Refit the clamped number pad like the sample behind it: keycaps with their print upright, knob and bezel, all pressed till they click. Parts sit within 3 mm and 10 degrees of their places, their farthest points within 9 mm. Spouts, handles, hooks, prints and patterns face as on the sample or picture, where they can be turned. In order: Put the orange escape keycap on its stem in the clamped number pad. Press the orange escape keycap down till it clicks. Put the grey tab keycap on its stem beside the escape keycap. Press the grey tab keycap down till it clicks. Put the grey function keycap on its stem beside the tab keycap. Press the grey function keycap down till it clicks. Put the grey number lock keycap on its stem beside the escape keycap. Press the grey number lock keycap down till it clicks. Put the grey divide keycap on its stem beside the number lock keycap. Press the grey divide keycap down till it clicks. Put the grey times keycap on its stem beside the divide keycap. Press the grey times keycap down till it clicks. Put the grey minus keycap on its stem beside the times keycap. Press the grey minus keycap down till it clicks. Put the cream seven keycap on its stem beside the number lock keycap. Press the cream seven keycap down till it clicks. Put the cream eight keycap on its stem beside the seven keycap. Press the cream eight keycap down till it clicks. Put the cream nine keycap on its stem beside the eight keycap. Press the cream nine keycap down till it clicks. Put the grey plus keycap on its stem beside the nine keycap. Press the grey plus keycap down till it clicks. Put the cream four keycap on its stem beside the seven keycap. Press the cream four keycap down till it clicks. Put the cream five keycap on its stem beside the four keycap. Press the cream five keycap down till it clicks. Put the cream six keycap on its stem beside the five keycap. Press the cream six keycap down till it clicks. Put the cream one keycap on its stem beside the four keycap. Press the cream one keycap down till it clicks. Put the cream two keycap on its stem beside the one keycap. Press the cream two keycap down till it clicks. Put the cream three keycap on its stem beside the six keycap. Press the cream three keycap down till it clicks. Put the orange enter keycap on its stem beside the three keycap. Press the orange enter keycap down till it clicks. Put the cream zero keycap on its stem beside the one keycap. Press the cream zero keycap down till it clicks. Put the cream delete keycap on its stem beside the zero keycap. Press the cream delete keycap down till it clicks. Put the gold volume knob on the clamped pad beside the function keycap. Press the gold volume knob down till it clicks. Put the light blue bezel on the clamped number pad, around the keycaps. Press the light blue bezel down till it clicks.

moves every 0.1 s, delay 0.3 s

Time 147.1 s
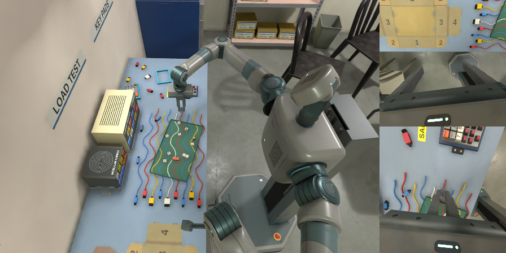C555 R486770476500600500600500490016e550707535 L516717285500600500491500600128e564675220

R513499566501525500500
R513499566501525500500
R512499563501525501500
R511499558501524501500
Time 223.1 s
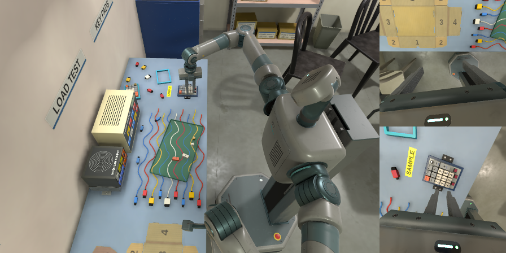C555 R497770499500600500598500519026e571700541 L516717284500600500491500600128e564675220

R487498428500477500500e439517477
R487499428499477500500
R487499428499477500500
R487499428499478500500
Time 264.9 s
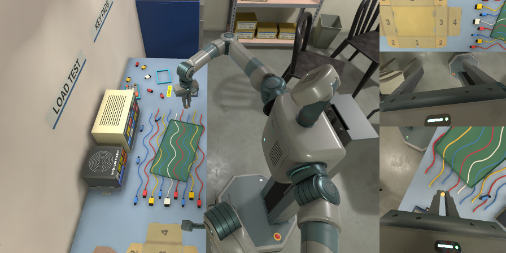C555 R491769481500600499406500465015e557704538 L516717285500600500491500600128e564675220

R489498567
R490498565
R491499560
R493502548
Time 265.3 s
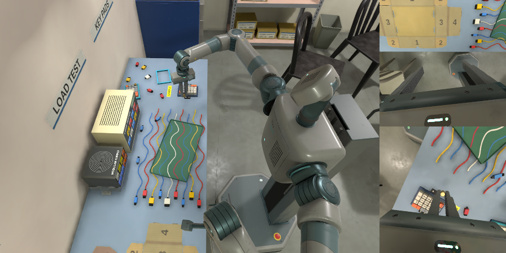C555 R488769501500600499406500465015e563702540 L516717285500600500491500600128e564675220

R495504535
R497503519
R499501508
hold
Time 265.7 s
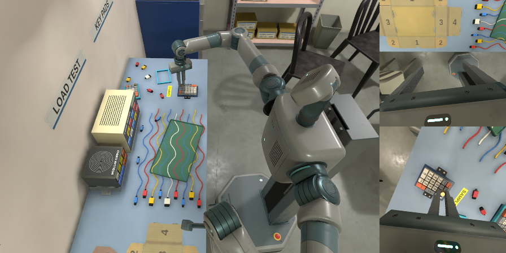C555 R484769521500600499406500465015e567701541 L516717285500600500491500600128e564675220

hold
hold
hold
hold
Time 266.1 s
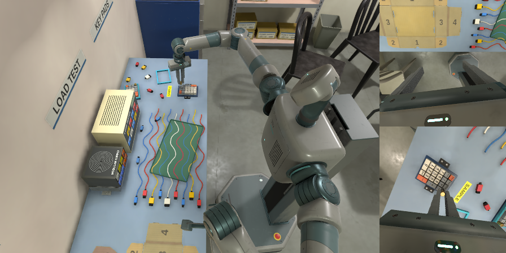C555 R483770527500600500406500465015e567701541 L516717285500600500491500600128e564675220

hold
R501498499
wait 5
R500503499
R500507499
R501509499
R501508499
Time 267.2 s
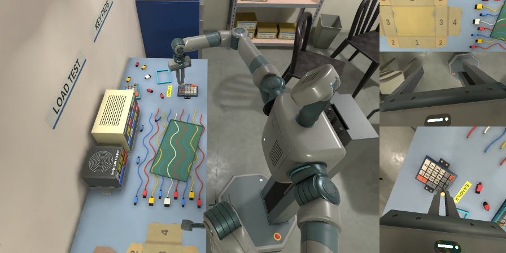C555 R483770526500600500406500465015e567701541 L516717285500600500491500600128e564675220

R501505499
hold
hold
hold
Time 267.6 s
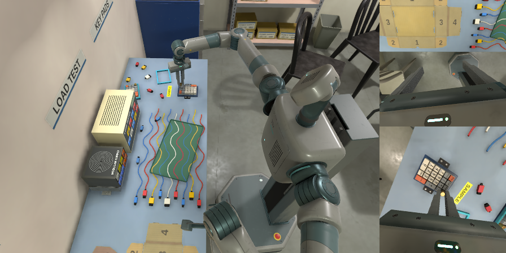C555 R483773526500600500406500465015e567702541 L516717285500600500491500600128e564675220

hold
R501502499
R501505499500500500504
R501505499
hold
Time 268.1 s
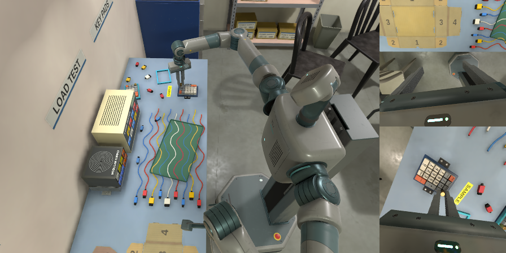C555 R483773526500600500406500465015e567702541 L516717285500600500491500600128e564675220

R501500500
hold
hold
hold
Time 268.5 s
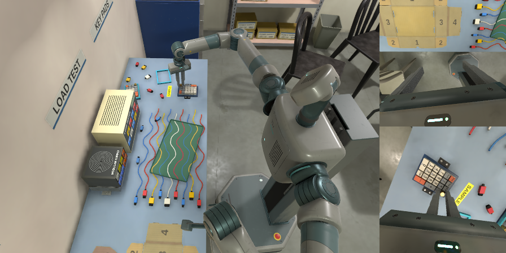C555 R483775526500600500406500465019e566702540 L516717285500600500491500600128e564675220

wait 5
R501495501
R501491500
R501490500
R501492498
hold
hold
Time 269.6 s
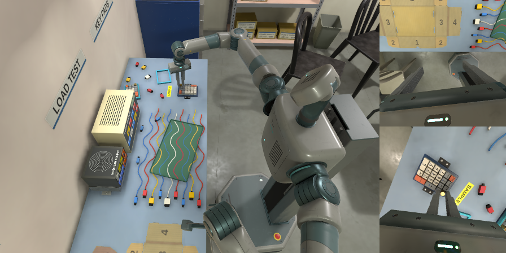C555 R483774526500600500406500465019e567702541 L516717285500600500491500600128e564675220

hold
R501499500500500500481
hold
hold
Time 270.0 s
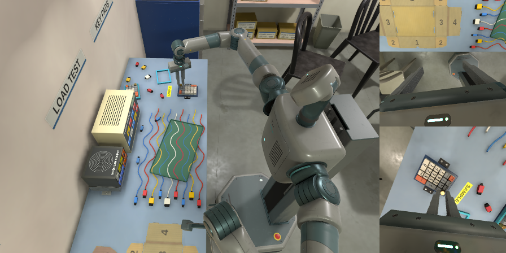C555 R483772526500600500406500465019e567702541 L516717285500600500491500600128e564675220

hold
R501499499
R501503499
R501506499
hold
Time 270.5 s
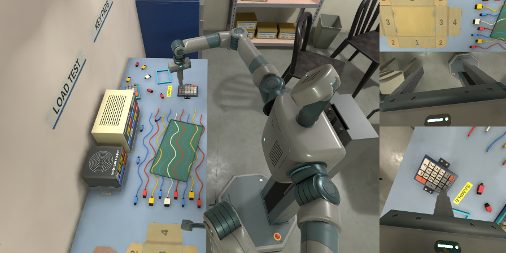C555 R483772526500600500406500465000e567702541 L516717285500600500491500600128e564675220

hold
hold
hold
R501515500
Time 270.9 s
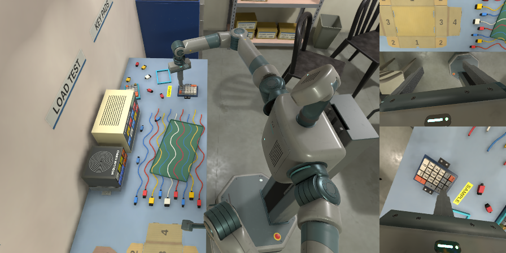C555 R483773526500600500406500465000e567702541 L516717285500600500491500600128e564675220

R501526500
R501527500
R501527500
hold
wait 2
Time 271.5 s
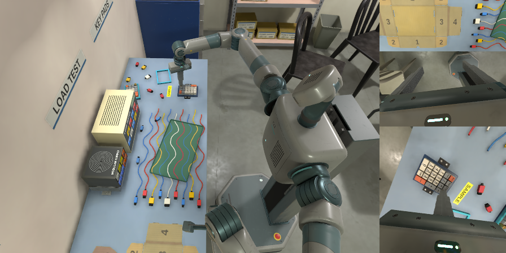C555 R483774526499600500406499466000e567702541 L517717284500600500491500600128e564675220

hold
R502513500
R500499501
R495492505499500499500
R487486512500502500540e489498498
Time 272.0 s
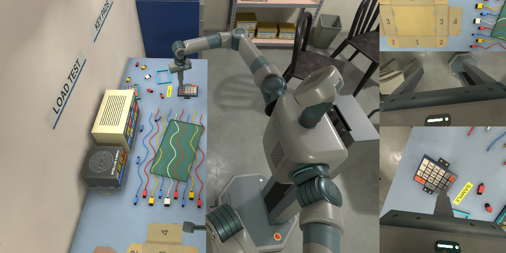C555 R483774526499600501406499466000e566702540 L517717284500600500491500600128e564675220

R475486524500504501540e476501494
R464489534500506501540e465502490
R456495541500507500540e454508484
R451498544501507500540
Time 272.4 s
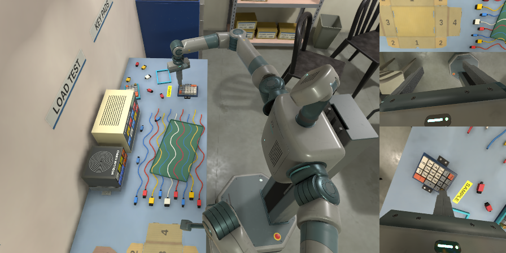C555 R480772529500600500406500466028e563703540 L516717285500600500491500600128e564675220

R453501543501508500528
R457503539501508501500
R468508530502508501500
R479511520502507501500
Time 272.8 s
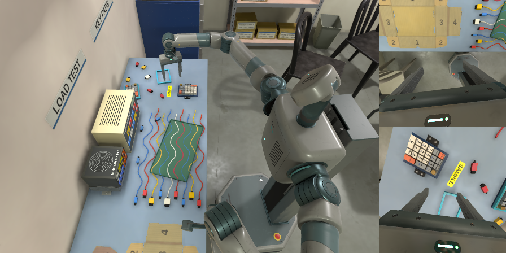C555 R467770540501600499404500473093e552704536 L516716285500600500491500600128e564675220

R490510510
hold
hold
R501500500
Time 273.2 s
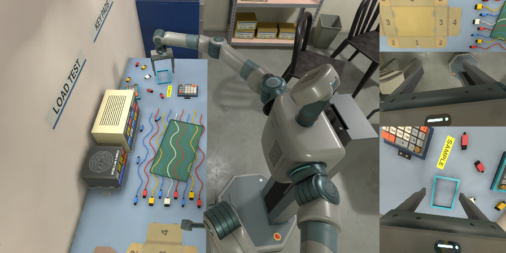C555 R454773552500600499402500482109e535707527 L516717285500600500491500600128e564675220

hold
hold
hold
hold
hold
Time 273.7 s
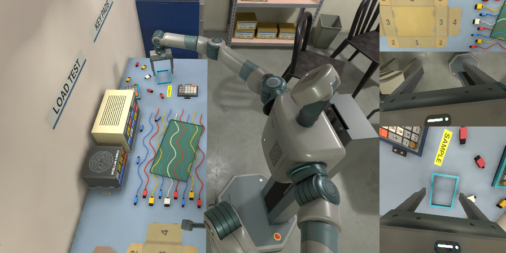C555 R453774552500600500401500483109e535707527 L516717285500600500491500600128e564675220

hold
hold
R500498499
hold
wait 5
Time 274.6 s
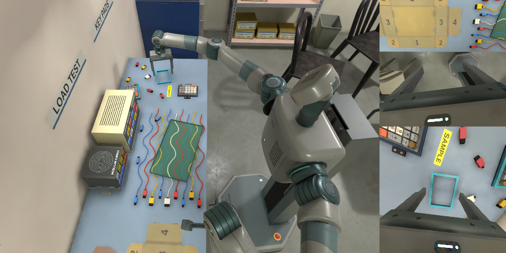C555 R453774552500600500401500483109e534707526 L516717285500600500491500600128e564675220

hold
R501505500
R500511502
R500514502
R500513501
R501511500
R502510500
R502507500
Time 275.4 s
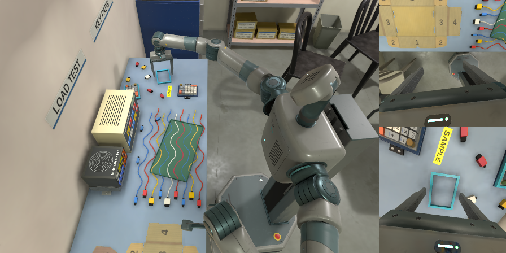C555 R453778553500600500401500483109e533709526 L516717285500600500491500600128e564675220

hold
hold
R501499499500500500478
hold
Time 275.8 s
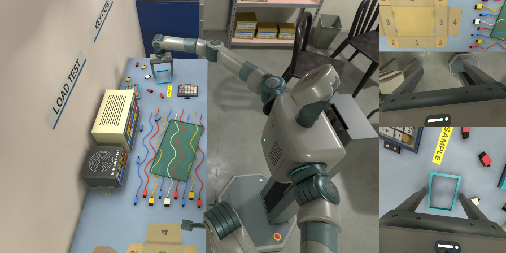C555 R453781553500600500401500483109e534710525 L516717285500600500491500600128e564675220

hold
hold
hold
hold
